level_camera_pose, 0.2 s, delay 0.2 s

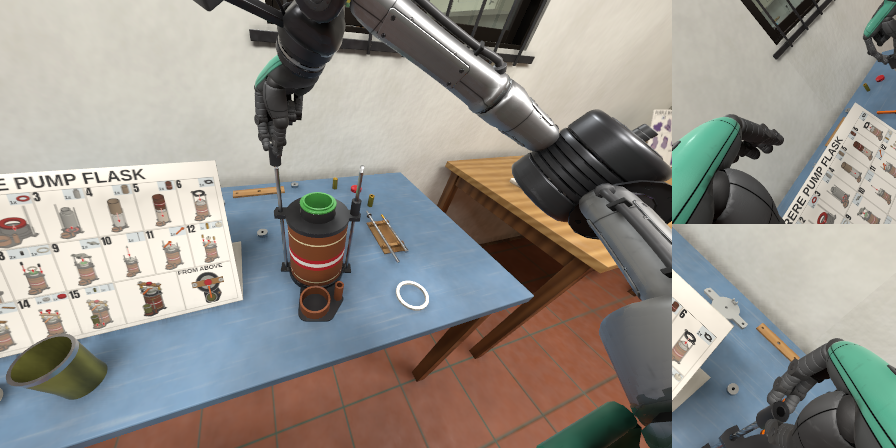R -92 147 371, -8 100 -2, -52 -3 85, 10, tips 15 34 124, 24 59 126, 6 59 125, -10 43 56, -22 42 51. L -455 -2 104, 10 93 35, -28 36 -89, 96, tips 15 12 123, 21 -106 124, 4 -106 125, -13 -107 122, -28 -104 102. Base. Head -19 27. Camera 469, 5 64 77, 100 -8 0
R477537343492600498448497585010t500500500i500500500m500500500r500500500l500500500 L386500276510593535472536411096t500500500i500500500m500500500r500500500l500500500 B500500500 E500500

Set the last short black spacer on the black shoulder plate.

R477547343493600499448497585000t502517494i497488495m500493497l501500500
